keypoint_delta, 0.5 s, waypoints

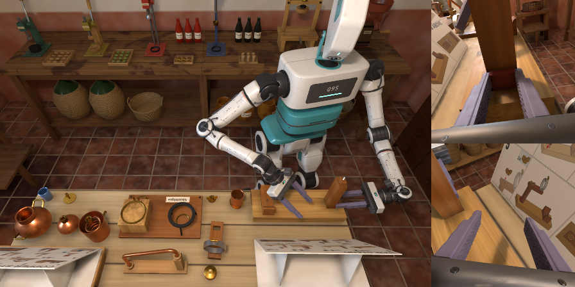R 346 984 524, 68 62 -40, -61 17 -78, 70. L 521 1046 587, -97 23 2, 2 0 100, 39. Base. Camera 1113, -1 75 67, 100 1 0

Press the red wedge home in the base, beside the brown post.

R500501499500500500500500500 L499520502501507486502507506 B500500500
